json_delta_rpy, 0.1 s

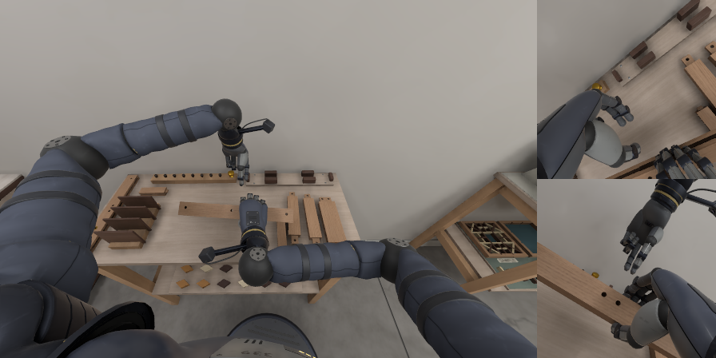R 417 152 129, 49 28 -83, 82 18 54, 35, tips 16 21 124, 21 71 125, 3 71 125, -13 71 122, -28 70 109. L 506 183 184, -47 -10 -88, -85 -19 48, 34, tips 15 -22 125, 24 -71 125, 6 -71 125, -10 -40 66, -21 -39 59. Base. Head 12 47. Camera 128 16 617, 67 14 -73, 21 -98 0

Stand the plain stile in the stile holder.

{"right": {"position": {"x": 15.7, "y": -1.9, "z": 1.4}, "rotation": {"roll": 0.7, "pitch": -3.7, "yaw": 0.0}, "grip": 0.22}, "left": {"position": {"x": -0.2, "y": -0.4, "z": -0.1}}}
